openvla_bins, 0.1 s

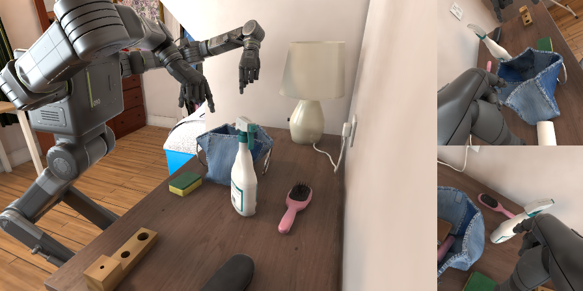R -67 -118 788, 5 89 45, 84 20 -51, 72, tips 15 -12 123, 15 105 124, 6 44 74, -10 40 66, -22 39 59. L 95 -222 1008, -4 91 42, 18 -40 90, 71, tips 15 12 123, 15 -106 124, 6 -43 75, -10 -40 66, -21 -39 60. Base. Camera 472, -2 -91 -40

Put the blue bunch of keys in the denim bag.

done
